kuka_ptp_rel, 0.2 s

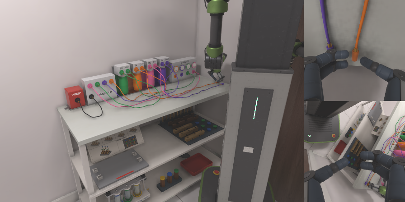R joints -19 -43 140 0 -99 -81, 169 -97 150, -13 63 -77, -11 76 64, 22, tips 0 -20 129, 12 19 131, -12 19 130. L joints -6 0 89 -27 -57 -111, 542 191 20, 18 -21 -96, 66 75 -4, 21, tips 0 20 130, 12 -18 131, -12 -19 130. Torso joints 758. Base. Camera -1202 175 591, 87 29 -40, 30 -95 -4

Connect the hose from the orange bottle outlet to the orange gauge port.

R: GRIP(21.7)
L: PTP_REL {A1 0.02, A2 0.19, A3 -1.74, A4 -0.61, A5 1.22, A6 1.16}
L: GRIP(21.4)
